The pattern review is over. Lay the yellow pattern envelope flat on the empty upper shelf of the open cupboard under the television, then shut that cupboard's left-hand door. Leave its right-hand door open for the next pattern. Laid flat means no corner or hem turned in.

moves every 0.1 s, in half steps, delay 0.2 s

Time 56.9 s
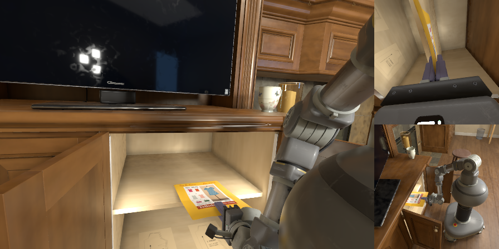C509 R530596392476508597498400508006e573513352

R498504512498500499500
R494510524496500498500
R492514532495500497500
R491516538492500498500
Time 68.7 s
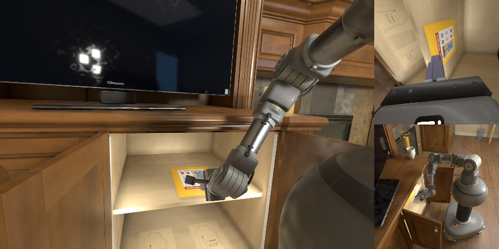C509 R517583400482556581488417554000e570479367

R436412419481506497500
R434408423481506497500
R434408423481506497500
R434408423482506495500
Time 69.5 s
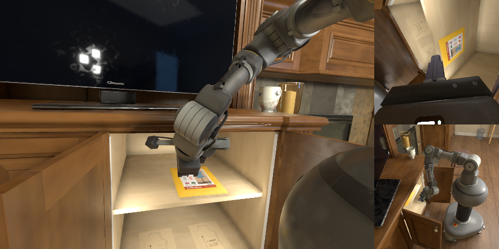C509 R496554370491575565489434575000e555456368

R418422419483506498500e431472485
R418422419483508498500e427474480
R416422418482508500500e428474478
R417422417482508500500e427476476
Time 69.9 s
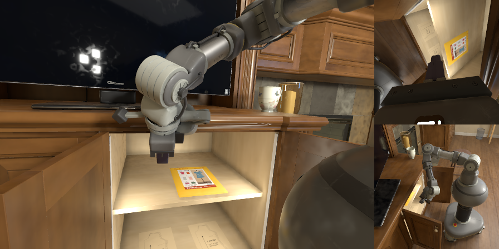C509 R482540356494582557491442581000e544450366

R416424418482506500500e426478473
R413432424485508499500e420482468
R406442429485510499500e416490463
R394460439487512500500e408502457
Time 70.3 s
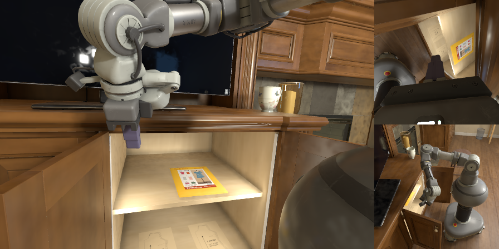C509 R470528343497587550495450586000e531445362

R385478447487514500500e405516453
R386504459488514501500e408532452
R398528467490512502500
R430562479
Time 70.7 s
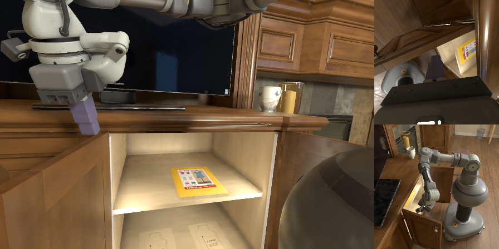C509 R453519331501591542500458591000e515445355

R464584491
R511578501501502503500e498542504
R551554511504502502500e528526524
R584526521506506501500e550504537
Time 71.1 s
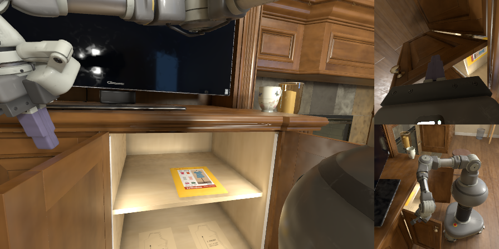C509 R436525326504593537506463593000e503452348

R602510528509508500500e560490540
R615508544514510498500e568482542
R614508554522508498500e563484535
R604510565530502495500e553482528
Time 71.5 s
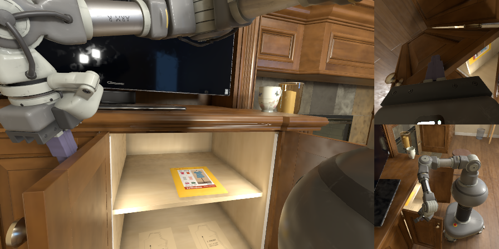C509 R447534328504592540509460591000e509454353

R595512574535496493500e542482519
R580514580539490493500e533482515
R568514582541484494500
R555516585542480497500
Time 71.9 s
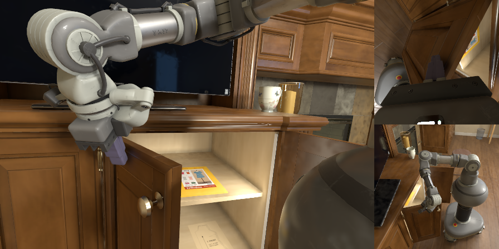C509 R466536339506584554510446584000e520451359

R543514586542478497500
R534514587543480500500
R525516587540480501500
R515514580535480502500e508510506
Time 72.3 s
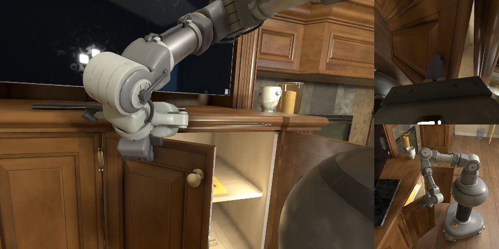C509 R477538354500568573500427568000e523449360

R509510574529482501500
R503506564521484502500
R498504555517488502500
R498502544512490502500
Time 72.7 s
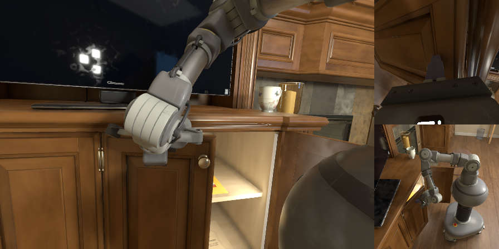C509 R480541368490551586494414550000e525450361

R496500529508492502500
R498500517
hold
hold
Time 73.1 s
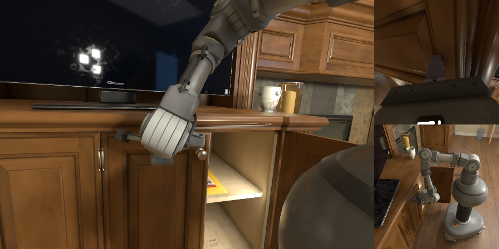C509 R480542377484543589492410542000e526450361

hold
hold
R498498504
R498498508
R498498512
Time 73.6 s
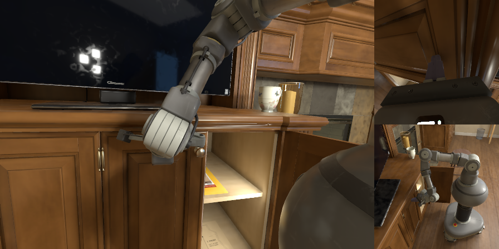C509 R480542378483543589492410542000e526450361

R497500514
R497500514
R500500500
hold
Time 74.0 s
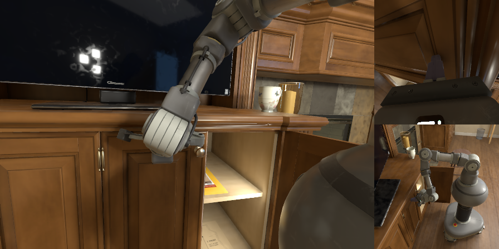C509 R479542379483543589492410542000e527449362

hold
hold
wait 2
R500498496
R506494476
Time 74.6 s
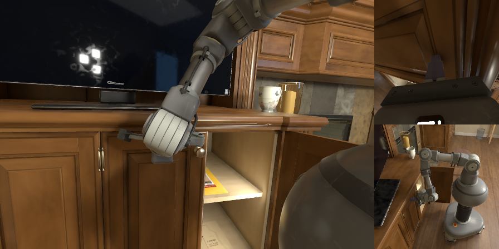C509 R479542379483543589492410542000e527449362

R511486452500500500540
R518466426
R522446410500500500540
R522432410500500500540e467454476
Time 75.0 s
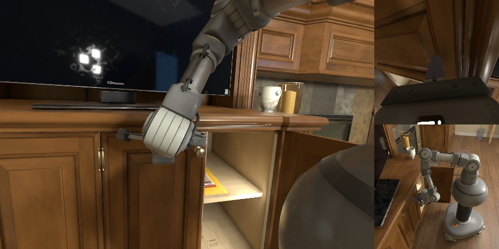C509 R480540374483543589492410542000e526449361

R519430420501500498540e450434461
R515438440503502499540e445430454
R510452458e456436459
R507470479e474460473
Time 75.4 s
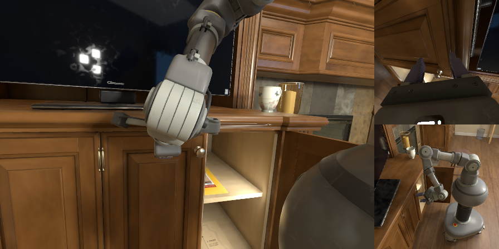C509 R484529359482543589491410542071e521442358

Re489478487
R501496498
hold
hold
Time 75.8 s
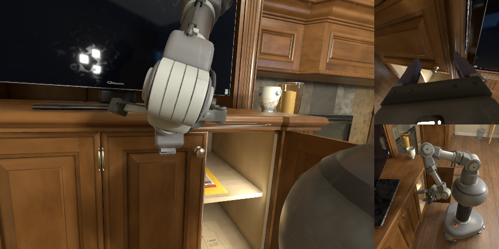C509 R485524355483542589492409541080e515434352

hold
hold
hold
hold
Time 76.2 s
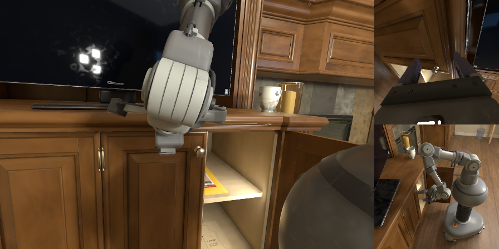C509 R485524355483542589492409541080e515434352

hold
hold
hold
hold
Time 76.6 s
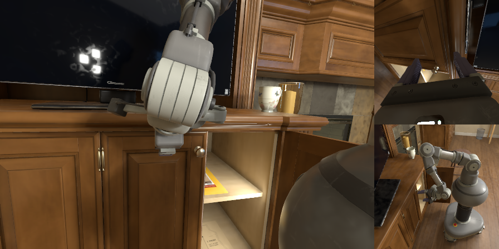C509 R485524355483542589492409541080e515434352

hold
hold
hold
hold
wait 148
done
